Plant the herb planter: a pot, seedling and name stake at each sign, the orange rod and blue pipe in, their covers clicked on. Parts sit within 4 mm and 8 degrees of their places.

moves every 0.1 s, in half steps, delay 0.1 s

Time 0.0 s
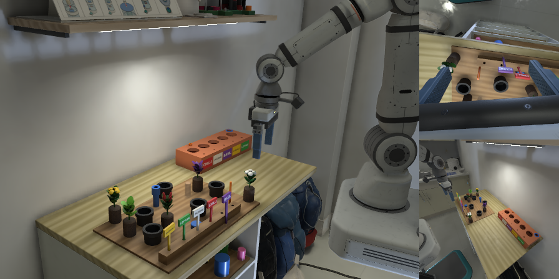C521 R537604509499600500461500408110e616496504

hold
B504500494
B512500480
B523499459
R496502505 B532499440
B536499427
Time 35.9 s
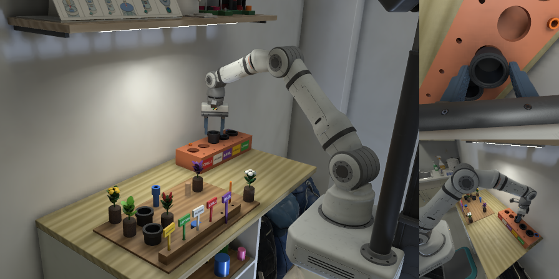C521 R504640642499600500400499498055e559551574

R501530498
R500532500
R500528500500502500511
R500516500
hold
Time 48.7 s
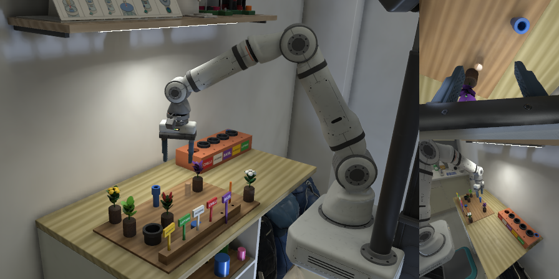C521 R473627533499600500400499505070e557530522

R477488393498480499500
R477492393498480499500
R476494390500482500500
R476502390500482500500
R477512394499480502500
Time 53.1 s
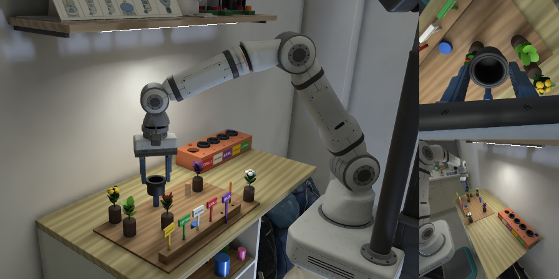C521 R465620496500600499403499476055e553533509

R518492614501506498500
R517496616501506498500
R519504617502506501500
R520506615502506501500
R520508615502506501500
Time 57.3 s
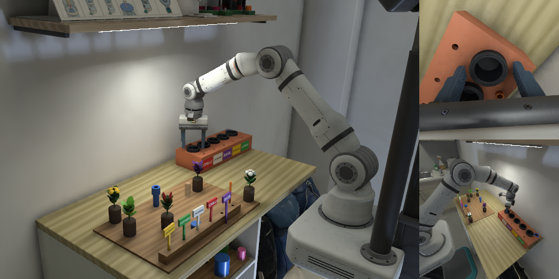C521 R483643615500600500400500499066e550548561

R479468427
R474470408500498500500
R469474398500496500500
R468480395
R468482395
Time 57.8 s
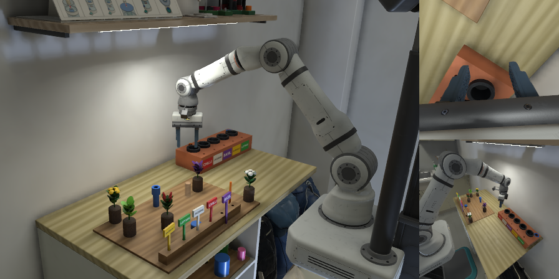C521 R477636593500600501400500497055e550541548

R468484395500496500500
R470486396
R468488395497496501500
R468488395
R468490395498496499500
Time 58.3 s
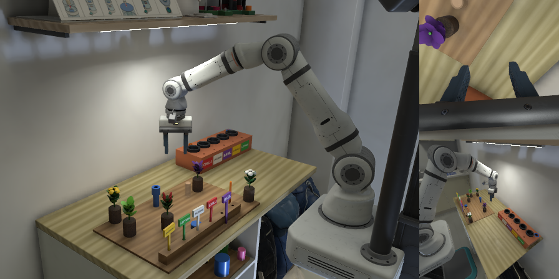C521 R468632566500600500400500494055e548538536

R469490393500496500500
R469492393
R468492395499498502500
R468492395498496499500
R468492395498496499500
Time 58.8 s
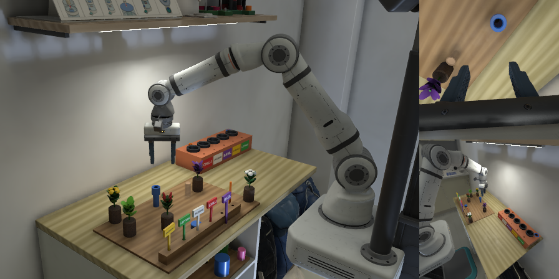C521 R461630541500600500400500492055e546538526

R469494393
R469494393499498502500
R468496395499496502500
R468498395
R468500395500496500500
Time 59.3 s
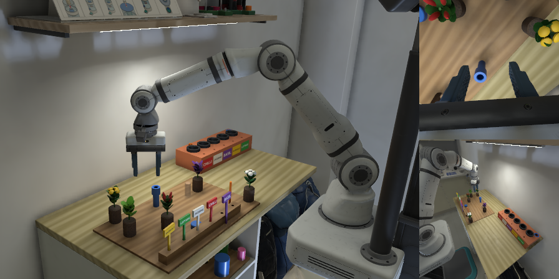C521 R452629510500600500401500488055e539543512

R471502403
R476506418
R484510442497498501500
R489512463
R493508484
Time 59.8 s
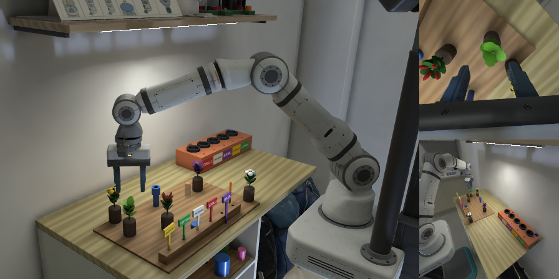C521 R446630490500600500401500486055e534549504

R498504495
hold
hold
R500514500500500500497
R500534500500500500496
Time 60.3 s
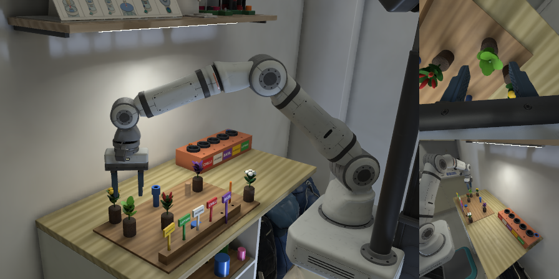C521 R445631488499600499401499486055e533549504

R500558500
R500572500500500500497
R502572501
R502562501500500500497
R500546500
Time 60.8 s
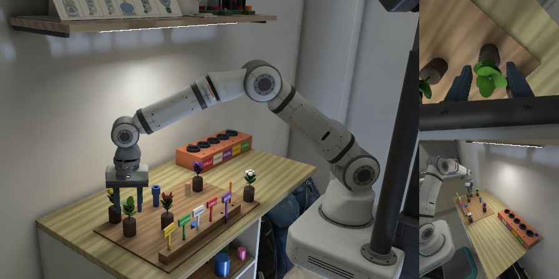C521 R445647488500600499401500486045e529554503

R500530500500500500497
R500514500
R502504501502500501497
hold
R500500500500500500500
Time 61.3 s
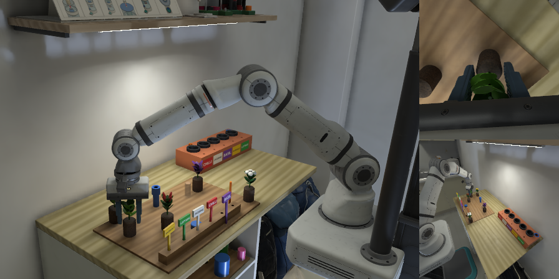C521 R445653488499600500401499486040e528556503

R500500500
hold
R500496500
R501480503
R503462508
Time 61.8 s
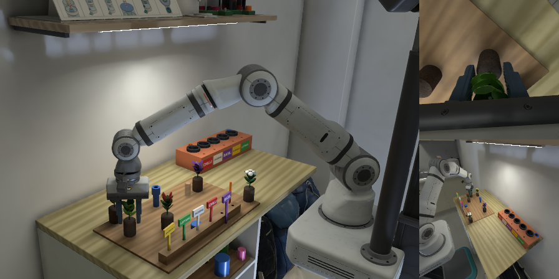C521 R445652488500600500401499486039e528555503

R510448519
R515446534
R525446557
R532450577
R537456592
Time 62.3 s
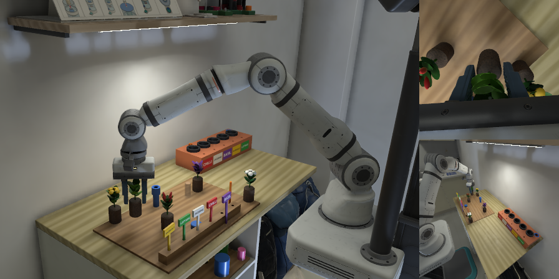C521 R450638500499600499401499486039e536546509

R541464600
R541472604
R542478607
R542484608
R542486608
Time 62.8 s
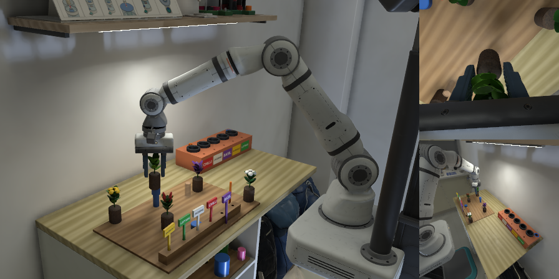C521 R460631527499600499401499486039e546537521

R540488608
R540490608
R540492608
R542494608
R542496608
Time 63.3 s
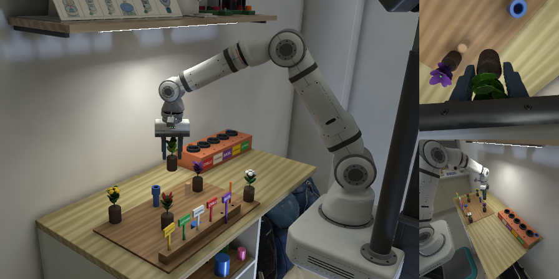C521 R471629555499600499401499486039e553534532

R540496608
R540498608
R542498608
R542496607
R544496607
